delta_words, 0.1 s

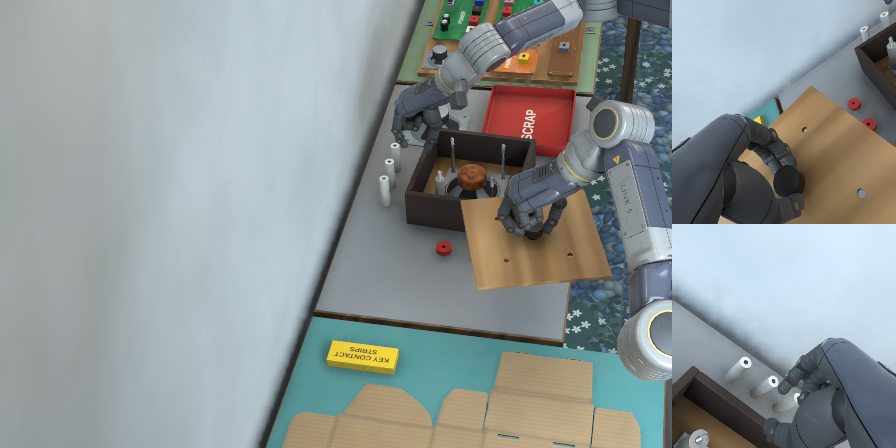R 29 1173 1486, -5 100 1, -97 -5 24, 15, tips 15 26 124, 15 68 126, 6 44 71, -10 41 63, -22 40 57. L 195 1097 1162, 0 100 0, 99 0 -17, 24, tips 15 -26 124, 24 -65 125, 6 -66 125, -11 -43 56, -22 -42 51. Base. Camera 1288, -7 67 74, 100 10 0

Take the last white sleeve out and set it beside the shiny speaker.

R right 23 up 10 near 37 cw 3 tipright 1 open 1t500500500i500500500m500500501r500501501l500500501 L right 0 close 15t502479494i498511496m501510496r500500500l500500500 B500500500
